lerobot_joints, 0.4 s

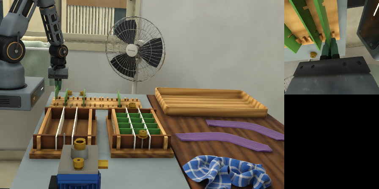R joints -48 20 142 0 18 135, 246 208 70, 0 0 -100, -100 -6 0, 3. Torso joints 502. Base. Camera 534 -1605 563, 8 96 -27, 100 -6 7
{"j1.pos": -48.3, "j2.pos": 20.2, "j3.pos": 142.1, "j4.pos": -0.2, "j5.pos": 17.7, "j6.pos": 134.9, "grip.pos": 4, "t1.pos": 502.4, "forward.pos": 0.0, "left.pos": 0.0, "turn_left.pos": 0.0}

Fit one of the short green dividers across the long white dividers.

{"j1.pos": -40.9, "j2.pos": 5.6, "j3.pos": 142.8, "j4.pos": -0.4, "j5.pos": 31.6, "j6.pos": 123.0, "grip.pos": 0, "t1.pos": 502.3, "forward.pos": 0.1, "left.pos": 0.0, "turn_left.pos": 0.0}
